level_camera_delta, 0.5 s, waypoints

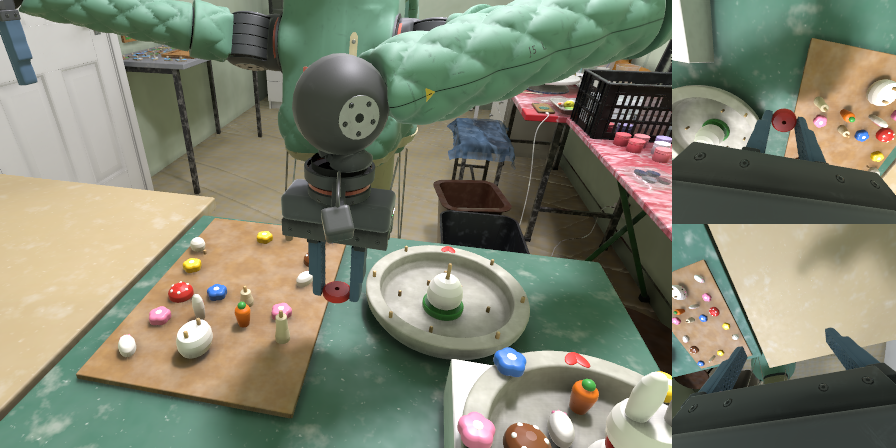R -449 110 562, 0 100 0, -97 0 25, 110. L 4 309 379, 0 100 -1, -97 0 25, 33. Camera 406, 0 51 86, 100 -1 0

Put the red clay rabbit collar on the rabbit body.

R500500500500500500500 L608484545501500500493
